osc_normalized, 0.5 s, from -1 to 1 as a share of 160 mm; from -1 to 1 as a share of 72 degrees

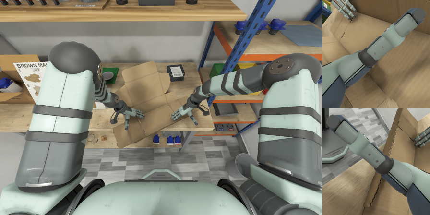R 466 -157 936, 4 -34 -94, -11 94 -34, 81, tips 103 1 26, 23 120 82, 4 130 84, -15 122 82. L 442 189 935, -11 30 -95, -32 89 32, 81, tips 103 -1 27, 22 -121 81, 4 -129 86, -15 -121 82. Base. Head 0 56. Camera 128 0 1544, 56 0 -83, 0 -100 0

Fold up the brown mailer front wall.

[-0.274, -0.046, -0.030, -0.001, 0.001, -0.034, -1.00, 0.000, 0.000, 0.000, 0.001, 0.002, -0.009, 0.000, 0.000, 0.000, 0.000, 0.000, 0.000, 0.102, -0.014, -0.008, 0.000, 0.000, -0.083, -1.00, 0.000, 0.000, 0.000, 0.000, 0.000, 0.000, 0.000, 0.000, 0.000, 0.000, 0.000, 0.000, 0.000, 0.000, 0.000, 0.000, 0.000]
